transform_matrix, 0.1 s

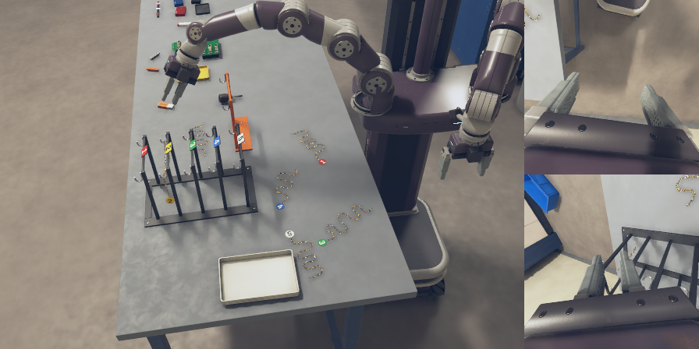R 53 -819 264, 25 -52 -81, -9 82 -56, 26. L 412 -28 209, 0 0 -100, 0 100 0, 94. Base. Camera 1322 -561 1214, -69 0 -72, 6 100 -6
right matrix: -0.963 -0.088 0.254 0.053 -0.213 0.824 -0.524 -0.819 -0.163 -0.559 -0.813 0.264; gripper: 0.026
left matrix: -1.000 0.000 -0.001 0.412 0.000 1.000 0.001 -0.028 0.001 0.001 -1.000 0.209; gripper: 0.094
base: 0.000 0.000 0.000

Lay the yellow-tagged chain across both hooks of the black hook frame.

done
